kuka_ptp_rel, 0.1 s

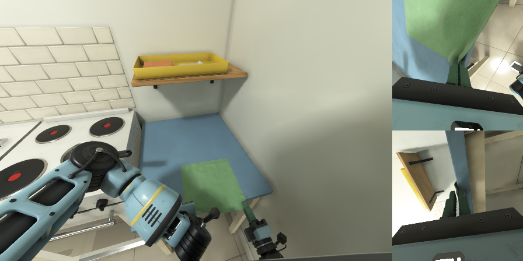R joints -16 16 -12 108 24 18 73, 363 -220 803, 98 20 -1, 0 -2 -100, 7. L joints 95 3 -123 118 36 -92 50, 340 17 821, 56 8 -82, -81 -16 -56, 2. Torso joints 473. Base. Head -3 40. Camera 153 -4 1403, 76 -4 -64, -5 -100 0

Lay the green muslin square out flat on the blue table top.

R: PTP_REL {A1 0.00, A2 0.08, A3 0.01, A4 0.00, A5 0.02, A6 0.03, A7 0.07}
R: GRIP(2.0)
L: PTP_REL {A1 -0.10, A2 -0.21, A3 -0.25, A4 0.03, A5 -0.50, A6 -0.43, A7 0.38}
L: GRIP(0.1)
